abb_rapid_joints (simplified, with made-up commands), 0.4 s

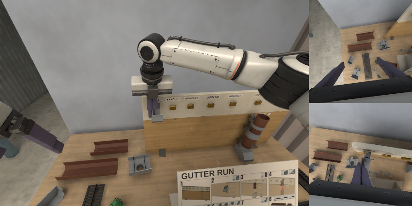R joints 103 14 -90 75 91 -91 61, 559 -42 348, 21 0 -98, 0 -100 0, 2. L joints 144 69 -117 131 -78 86 -122, 388 280 392, 34 0 -94, 0 -100 0, 128. Torso joints 389. Base. Camera 158 -10 658, 83 -9 -54, -11 -99 0
T_ROB_R: MoveAbsJ [103.2,13.6,-89.9,74.6,91.2,-90.7,61.2], v10, fine, tool0;
T_ROB_R: g_MoveTo 2.3;
T_ROB_L: MoveAbsJ [143.7,69.4,-116.9,130.9,-78.1,86.3,-121.7], v10, fine, tool0;
T_ROB_L: g_MoveTo 128.0;
Set_torso [388.8];
Set_base [0.0,0.0,0.0];

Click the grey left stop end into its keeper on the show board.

T_ROB_R: MoveAbsJ [102.0,12.7,-90.5,72.7,89.9,-89.5,60.6], v40, fine, tool0;
T_ROB_R: g_MoveTo 0.3;
T_ROB_L: MoveAbsJ [143.7,69.3,-117.0,130.7,-78.2,86.2,-121.7], v10, fine, tool0;
